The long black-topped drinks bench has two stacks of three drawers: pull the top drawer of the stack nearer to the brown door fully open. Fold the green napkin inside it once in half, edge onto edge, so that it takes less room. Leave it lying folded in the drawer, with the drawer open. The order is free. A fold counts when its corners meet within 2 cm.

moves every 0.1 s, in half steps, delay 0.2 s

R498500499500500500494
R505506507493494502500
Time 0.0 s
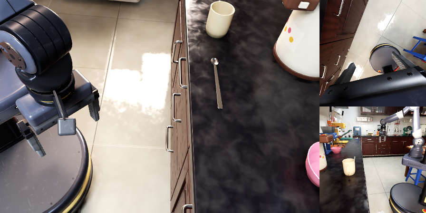C554 R462625320499600500427500432110e399530361

R516518518482486506485
R528530532471478511500
R539538541465470513489
R547540547460462512500
R552540551458458508489
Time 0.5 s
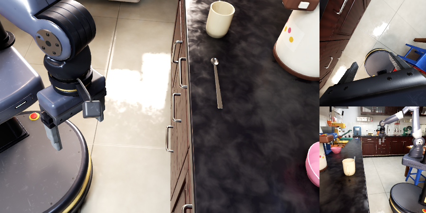C554 R468631326493598481439481423085e405531364

R556536554462456503500
R558534558465454503489
R562534564466452501500
R563532569468450498491
R562530574474450497500
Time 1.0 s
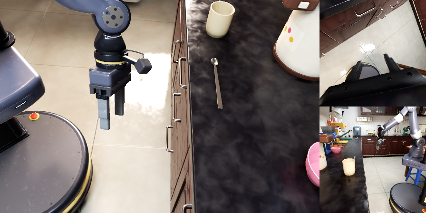C554 R484642341505584446475449418065e419536374

R561532578477448497491
R559532580478446496500
R557532586481446495492
R554532590484448498500
R550532592486448499492
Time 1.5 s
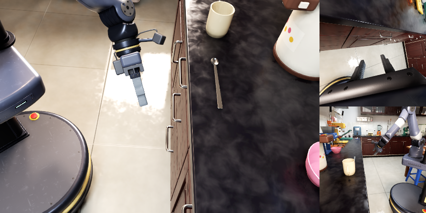C554 R501651363537570439513431429040e429543387

R546534594488446499500
R542534596488446499500
R535534598490448500500
R532538602490448503500
R525538601492446504500
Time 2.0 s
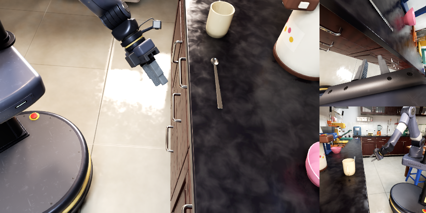C554 R514660390564563456543423452032e435552399

R519540602493446505497
R514540602494448508497
R509542601494448508500
R505536585495454506500
R502528562495466506500
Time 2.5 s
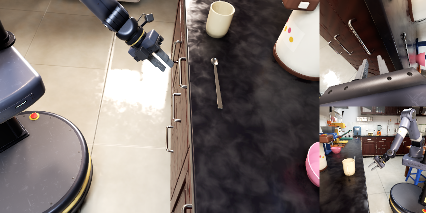C554 R519672418575565486563424485029e439560407

R500514536498480503500
R499504514
hold
R500498497500500500500
R500498497
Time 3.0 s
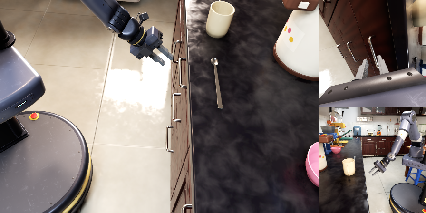C554 R519676427574567497567426497029e441563410

hold
R508506499
R521516496
R532526495
R539532495
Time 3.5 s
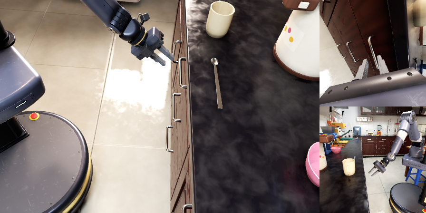C554 R522678427574567497567426498029e442565410

R538532497
R532528497
R527524498
R522520497
R514512498
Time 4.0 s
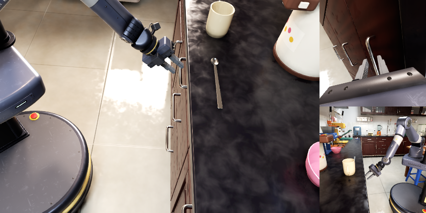C554 R531686426574567497567426498029e449574409

R506504499
hold
R498498499500500500471
hold
hold
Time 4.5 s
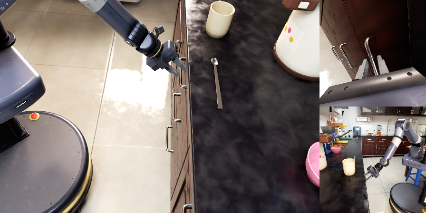C554 R533688426574567497567426498027e451577409

hold
hold
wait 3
R483500499500500503500
R464500500501500506500
R438502502501500508500
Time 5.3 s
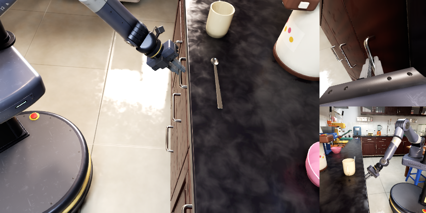C554 R534688426574567497567426498012e450576409

R418502501501500511500
R401502503500500516500
R391502503501500518500
R387502505502500517500
R385502504502500517500
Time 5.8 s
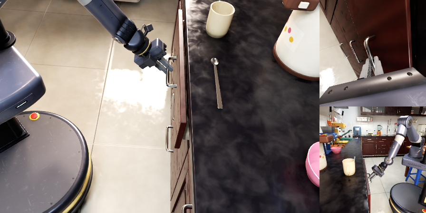C554 R517688427569573497573431498012e444568412

R387504505501500518500
R387504505502500520500
R384504505502500520500
R384504505502500520500
R384504505502500520500
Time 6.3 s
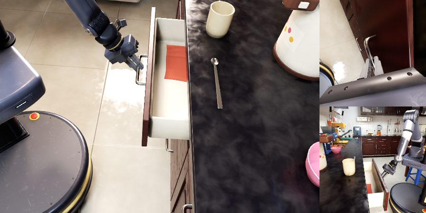C554 R489688427558581497581442497012e434559415

R385504507502500520500
R384506508504500518500
R384506508504500518500
R384506508502500520500
R394506509502500520500
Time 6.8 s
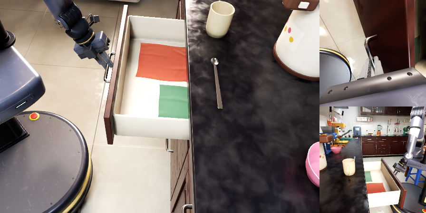C554 R461688428547588497588453497012e422552421

R407506508505500517500
R425506508505500514500
R447506506
R465506506502500507500
R478506506
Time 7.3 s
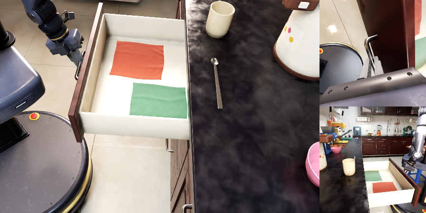C554 R439688429537593498593463497012e413550425

hold
hold
R490502503503500505514
R493496499502500507516
R493476499501500508500
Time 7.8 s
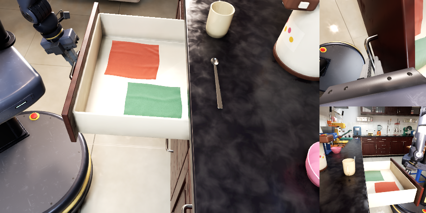C554 R438688429536593498593464497013e412549425

R488458499501502511500
R488452499503506512500
R496456499503508512500
R497458500503510512500
R496454499502512514500
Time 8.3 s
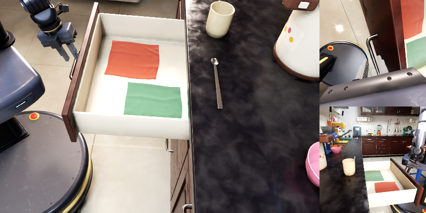C554 R435680429528596498596472494028e407540414

R496440499504516518500
R501428498504522524496
R517430495504532524500
R541442489506542522492
R570470479505548514500
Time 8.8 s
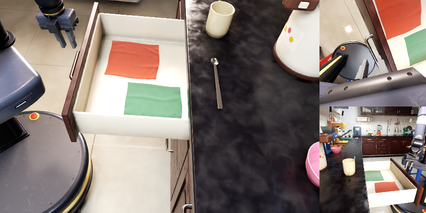C554 R435664429511599498597489477024e400532399

R589498471503552505495
R596512466502554501500
R597512464500552500496
R597512467500552500500
R597512467500552500493
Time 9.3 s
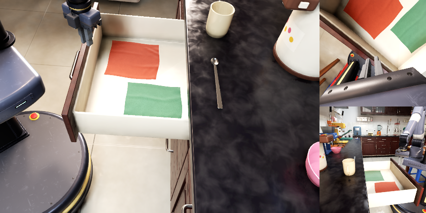C554 R456660423501600500576499435009e413536396

R596516468500552500500
R593526469501552498500
R581548472501548498500
R567568476500542500500
R552582482500538500500
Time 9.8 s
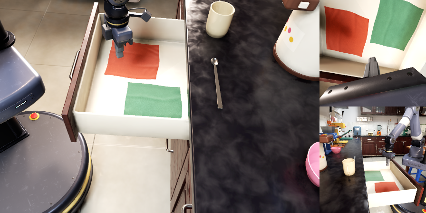C554 R482666415500600500537500407000e431547395

R541592486501534498500
R535592487501532498500
R531588489500528500500
R522572492500520500500
R511552496500510497500
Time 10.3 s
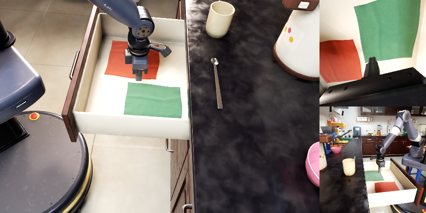C554 R496689411499600500503500400000e449565396

R504536498
R500522500
R497508500
R497506500
hold
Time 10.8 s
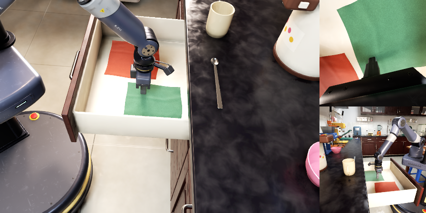C554 R498700410500600500496500400000e453572397

hold
R491504511
R484502523
R477502533
R474502536
R475502531
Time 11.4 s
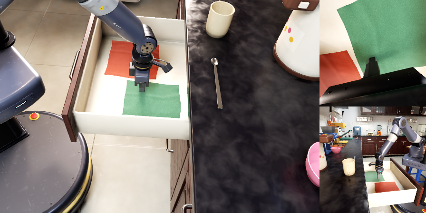C554 R496700414500600500496500400000e451571399

R480498525
R488486516502500501500
R493468502502502501510
R490454480500516500509
R484450462500532500520
